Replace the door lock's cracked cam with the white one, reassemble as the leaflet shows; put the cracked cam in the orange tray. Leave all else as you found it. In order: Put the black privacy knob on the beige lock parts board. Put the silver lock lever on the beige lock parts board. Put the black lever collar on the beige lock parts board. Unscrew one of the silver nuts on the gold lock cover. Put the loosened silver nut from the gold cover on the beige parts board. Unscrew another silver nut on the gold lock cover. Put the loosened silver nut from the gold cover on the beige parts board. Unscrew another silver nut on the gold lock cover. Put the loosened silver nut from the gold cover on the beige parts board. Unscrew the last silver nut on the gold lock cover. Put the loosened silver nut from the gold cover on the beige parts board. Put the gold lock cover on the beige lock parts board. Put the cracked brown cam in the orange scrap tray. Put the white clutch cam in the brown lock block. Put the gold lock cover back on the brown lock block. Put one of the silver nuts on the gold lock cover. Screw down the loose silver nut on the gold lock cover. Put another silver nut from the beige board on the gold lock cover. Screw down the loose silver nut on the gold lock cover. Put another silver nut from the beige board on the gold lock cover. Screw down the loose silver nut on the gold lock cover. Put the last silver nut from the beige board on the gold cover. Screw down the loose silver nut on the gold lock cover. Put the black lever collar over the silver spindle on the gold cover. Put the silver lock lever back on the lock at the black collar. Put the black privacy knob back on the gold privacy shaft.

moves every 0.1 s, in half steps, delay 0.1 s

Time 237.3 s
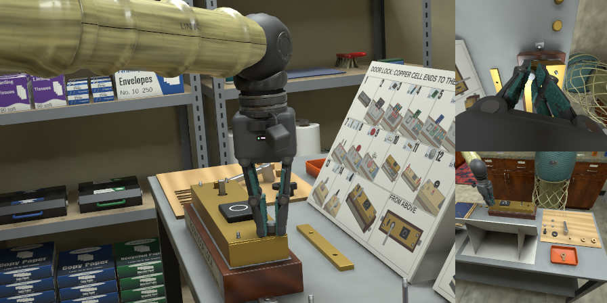C512 R510567461501600500401501513013e431492372

R500496500498476500500
R500496502500438500500e502504502
R500498502500410500500
R498500500500400500500e497506496
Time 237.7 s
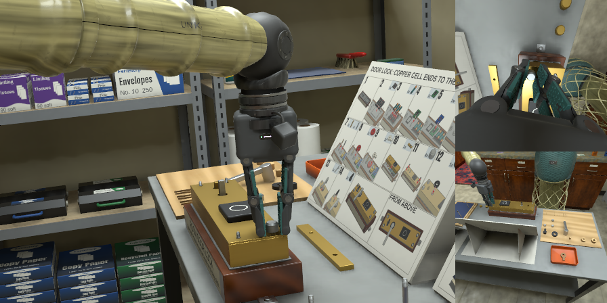C512 R510567461501600500404500474019e431492372

R498498502500398500500
R500500502500398500500
R500500502500398500500e500502500
R498498500500400500500
